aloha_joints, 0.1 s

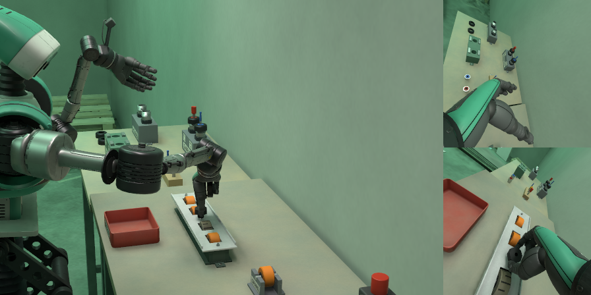R joints 91 36 -97 88 110 -51 -40, 502 -24 75, 1 -1 -100, 11 99 -1, 16, tips 17 25 124, 15 68 125, 6 45 63, -10 43 56, -22 41 51. L joints 32 47 17 140 35 -114 132, 443 361 376, 90 -29 -34, -12 -89 43, 96, tips 15 12 123, 21 -106 124, 4 -106 125, -13 -107 122, -28 -104 102. Torso joints 285. Base. Camera 89 -1733 796, 25 92 -30, 96 -26 1
[0.557, 0.825, 0.303, 2.441, 0.607, -1.983, 2.305, 1.00, 0.015, 0.012, 0.123, 0.021, -0.106, 0.124, 0.004, -0.106, 0.125, -0.013, -0.107, 0.122, -0.028, -0.104, 0.102, 1.585, 0.623, -1.688, 1.544, 1.912, -0.885, -0.706, 0.17, 0.017, 0.025, 0.124, 0.015, 0.068, 0.125, 0.006, 0.045, 0.063, -0.010, 0.043, 0.056, -0.022, 0.041, 0.051, 0.285, 0.000, 0.000, 0.000]

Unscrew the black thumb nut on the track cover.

[0.554, 0.824, 0.301, 2.438, 0.604, -1.979, 2.304, 1.00, 0.015, 0.012, 0.123, 0.021, -0.106, 0.124, 0.004, -0.106, 0.125, -0.013, -0.107, 0.122, -0.028, -0.104, 0.102, 1.505, 0.466, -1.565, 1.251, 2.078, -1.236, -1.270, 0.01, 0.015, 0.045, 0.118, 0.018, 0.049, 0.119, 0.006, 0.044, 0.064, -0.010, 0.043, 0.055, -0.021, 0.041, 0.051, 0.285, 0.000, 0.000, 0.000]
